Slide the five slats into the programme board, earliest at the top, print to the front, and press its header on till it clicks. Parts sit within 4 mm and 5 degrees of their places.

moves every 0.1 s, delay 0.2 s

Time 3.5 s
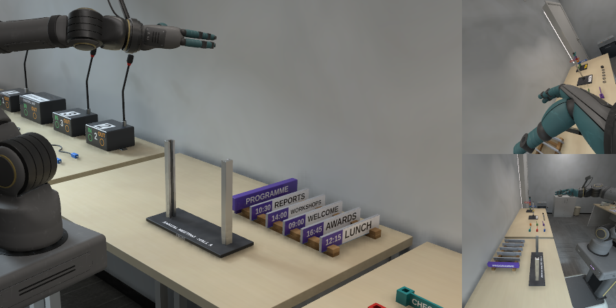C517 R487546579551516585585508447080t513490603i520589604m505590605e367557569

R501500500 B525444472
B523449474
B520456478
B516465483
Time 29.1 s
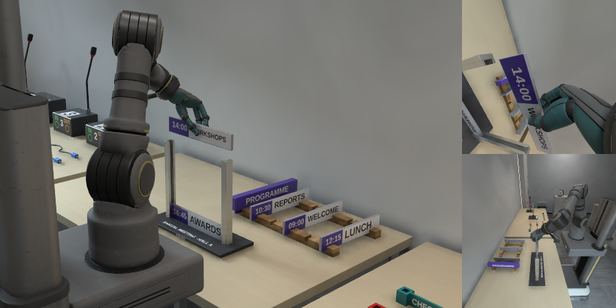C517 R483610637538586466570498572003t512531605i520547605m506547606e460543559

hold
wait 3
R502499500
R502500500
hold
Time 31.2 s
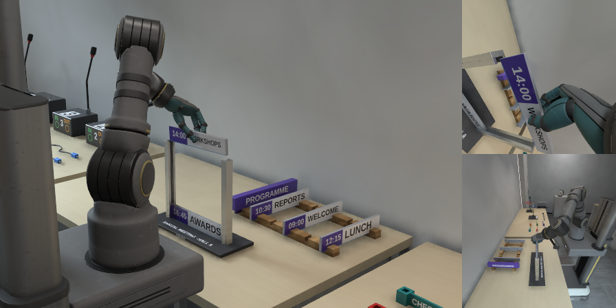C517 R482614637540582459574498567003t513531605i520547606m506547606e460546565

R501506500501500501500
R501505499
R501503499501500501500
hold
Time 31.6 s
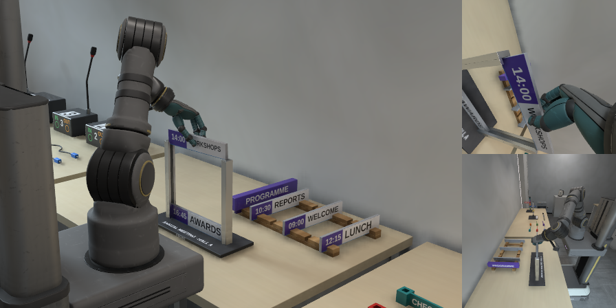C517 R482617637539583459574498567003t513531605i520547606m506547606e461547566

hold
hold
R502504499502500501500
R502509499503500502500
R502516499502500502500
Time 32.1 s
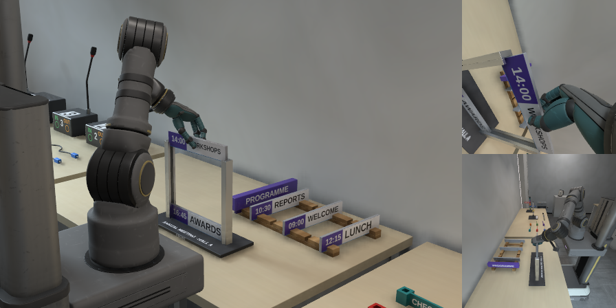C517 R482618637539583460574498567003t513531605i520547606m506547606e462547566

R501522499
R501533499
R501541499
R501546500
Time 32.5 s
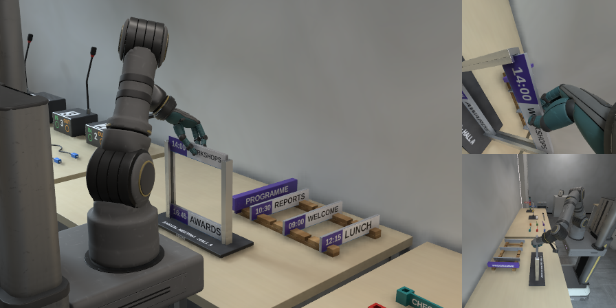C517 R482623637537585462574498567003t513531605i520547606m506547606e462547567

R501548499
R501548499
R501545499
R501538499
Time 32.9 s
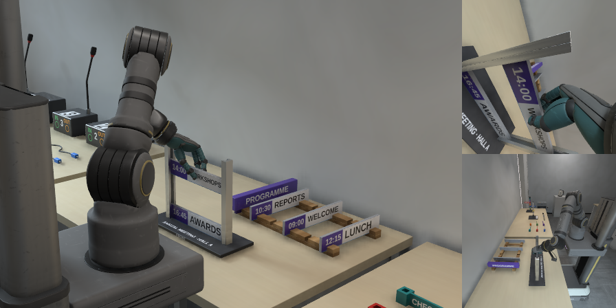C517 R482640637537585462574498567003t513531605i520547605m506547606e463553574

R501529499
R501518500
R501511500t501510497i499495498m499494497
R501507499t500503499i500498499m499498499
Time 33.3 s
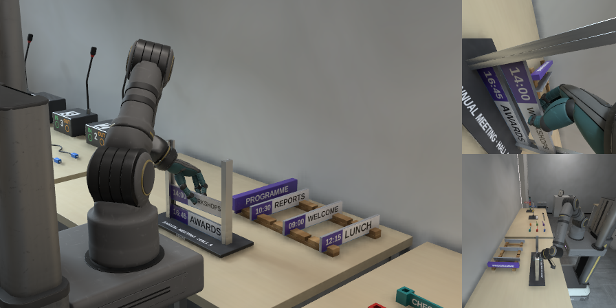C517 R482654637537585462574498567003t513531605i520547605m506547606e463560581

R501504499t500499500i500501500m500501500
Rt500499500i500502500
Rt500499500i500502500m501502500
Rt500498500i500503500m500503500
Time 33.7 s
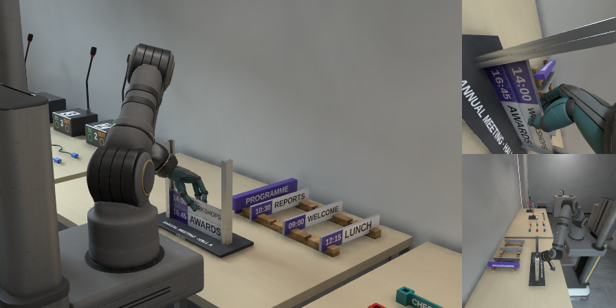C517 R482659637537585462574498567005t513530605i521547605m506547606e463562582

R501500500t500495499i500505500m500506499
Rt500497499m499504499
R501498500t500499500i499501500m499501500
R501493499t500498500i499503500m499502500
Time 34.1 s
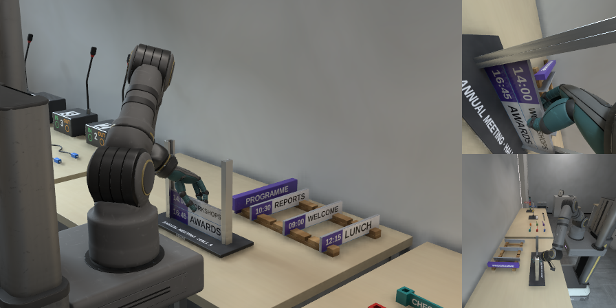C517 R482659637537585462574498567012t513526605i521551605m506552606e463562583

R501484499
R501470499e504485486
R503458500
R508448500
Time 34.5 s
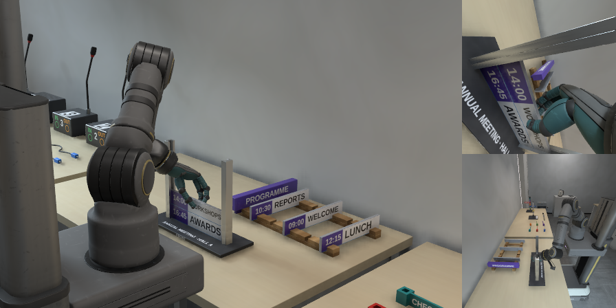C517 R483656637537585462574498567017t512524605i520555605m505554605e463561581

R513445501
R523446501
R533452502
R544462503500498500500
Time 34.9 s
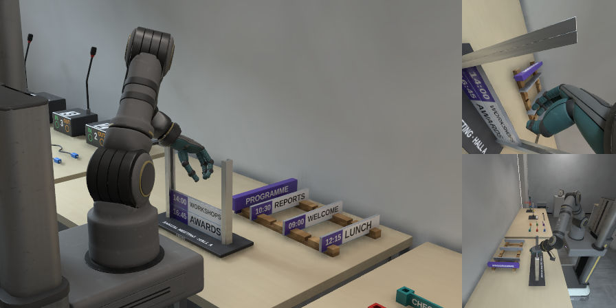C517 R486636637537585462574498567018t512524605i520555605m505555605e464552573

R551474504500495500500
R552486504500488500500
R551493502500483500500
R548498500500480500500
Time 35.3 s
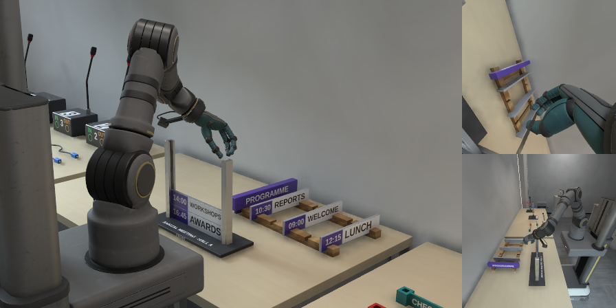C517 R502623639538585464571498570018t512524605i520555605m505555605e467548566

R547499498501479500500
R547500497501479500500
R546500495501479500500
R546500493500479500500
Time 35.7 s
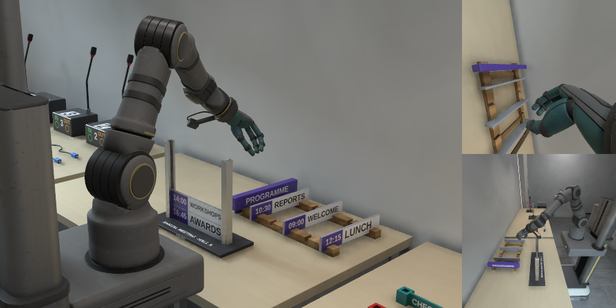C517 R521622639546585475550498586018t512524604i520555605m505555605e471546560

R546500490500479501500
R545500488500479501500
R545500487500479500500
R545501486500478500500
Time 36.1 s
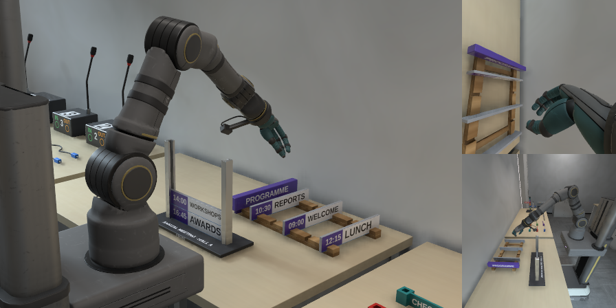C517 R538623637551585488525499597018t512524604i520555605m505555605e477545555

R545501484500478500500
R545501482501479500500e562542451
R545504481501479499500
R543510482501479499500
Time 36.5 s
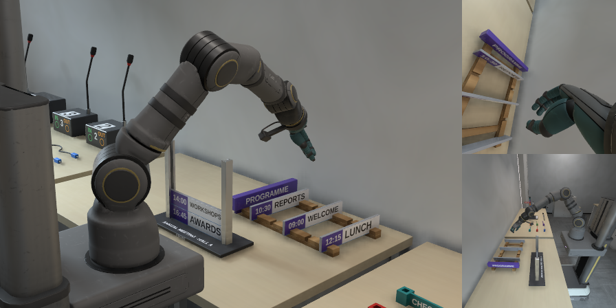C517 R555623632552586502497499600018t512524604i520555605m505555605e495552544

R539518483501478500500
R533527486501478500500
R527535488500478500500
R520541492500479499500
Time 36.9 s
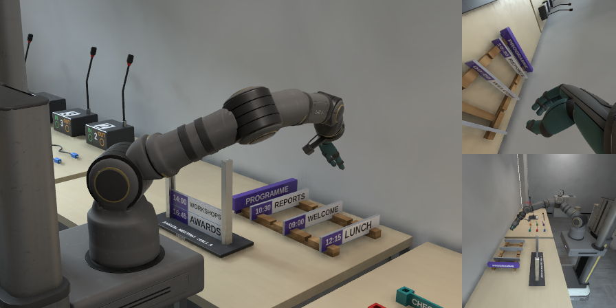C517 R570628626549585517470498595018t512524605i520555605m505555605e514573530

R513545494500479499500
R507546496500482499500
R503543498500485500500
R501533500500491500500
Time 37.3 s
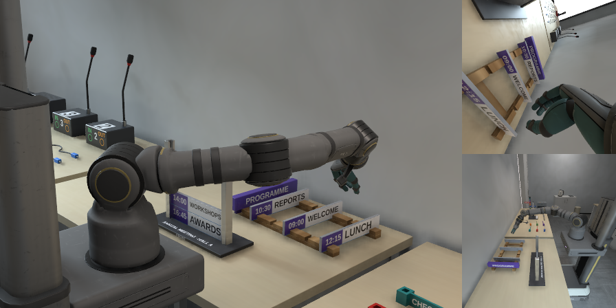C517 R577641623544585529448498585018t512524604i520555605m505555605e520594531

R500522500500495500500
R500510500
R500503500
hold
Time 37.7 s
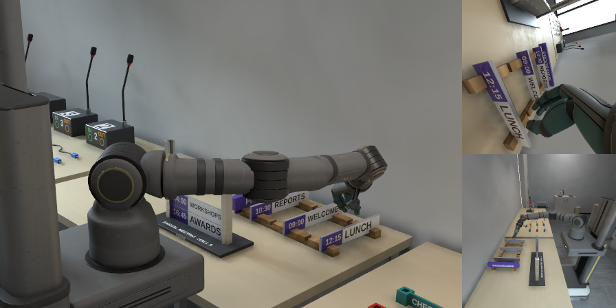C517 R578655623539585535436497577018t512524604i520555605m505555605e520604537

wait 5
R499499500
hold
hold
hold
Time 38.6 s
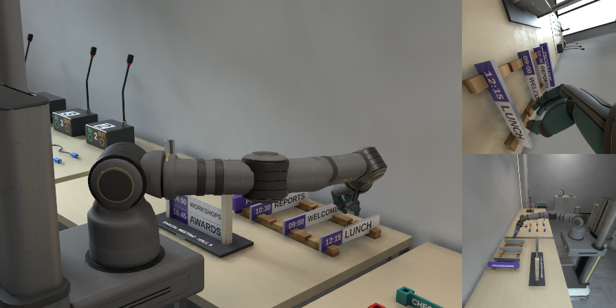C517 R578656623539585535436498577018t512524604i520555605m505555605e520604537

R500506500
R500513500
R500525500499501499500
R500532500t500503500i500497500m500497500
R500530499t500506500i500495500m500495500
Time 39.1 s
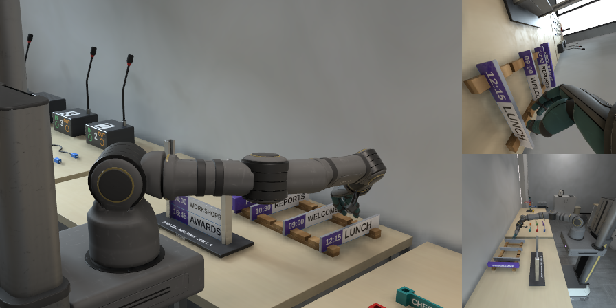C517 R578658623539585535436498577018t512524604i520555605m505555605e520605537

R500521499i500495500m500495500
R499511500t500505500i500494500m500495500
Rt500505500i500494500m500495500
Rt500501500i500494500m500495500
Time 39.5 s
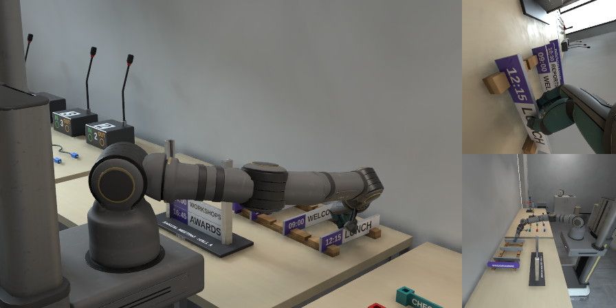C517 R578668623540585534437499577012t512527605i520552606m505551605e519610539

Rt501500500i500494500m500499500
Rt501505499i500498499m500498499
R501497500t501511497i499497498m500497498
R501492500t502516495i498495497m500494497
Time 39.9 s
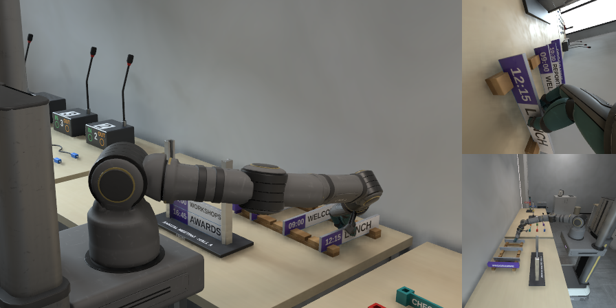C517 R577669623540585534437499577005t512529605i520547606m505547606e519611539

R501481500500503500500i498495497
R500470500501508500500i499495497e504483482
R499463500501512500500t502514495i499496497
R499462500501514500500
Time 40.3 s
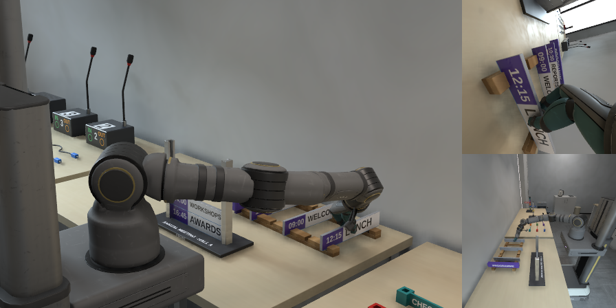C517 R578666623540585533438499578003t512530605i520545606m506546605e519609538

R499468500500513500500
R499476501501510500500
R499486500i499493497
hold
